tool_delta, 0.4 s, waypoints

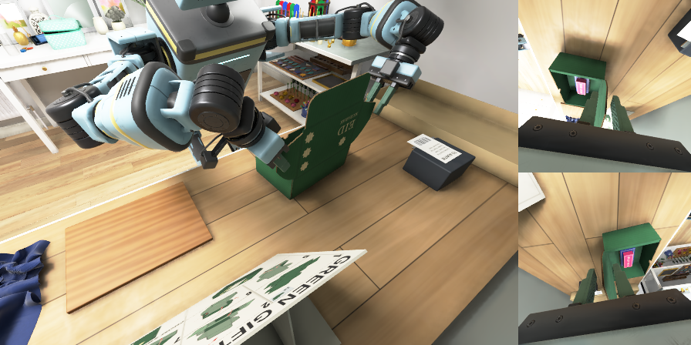R 31 329 375, 44 83 33, -61 2 79, 31. L 303 328 588, -43 83 -36, 61 -3 -79, 24. Base. Camera 503, -2 69 72, 100 2 0

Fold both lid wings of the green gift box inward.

R500500508500500500493 L500499509500500500500 B500500500
